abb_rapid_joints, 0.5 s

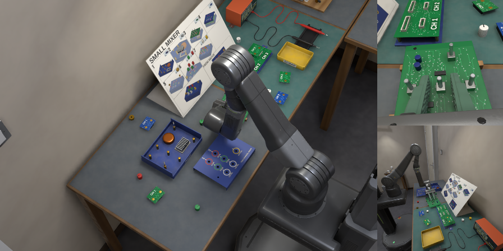R joints 8 55 116 -99 54 -10, 471 -228 34, 9 -82 -57, -99 -11 0, 28. Torso joints 450. Base. Camera -75 752 1652, 34 -41 -85, -83 -56 -6
MoveAbsJ [8.1,55.3,116.2,-98.6,53.6,-10.0], vmax, fine, tool0;
g_MoveTo 27.7;
Set_torso [450.0];
Set_base [0.0,0.0,0.0];

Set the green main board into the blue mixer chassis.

MoveAbsJ [7.9,55.2,116.2,-98.3,53.6,-10.1], vmax, fine, tool0;
g_MoveTo 0.0;
Set_base [-0.1,0.1,0.0];
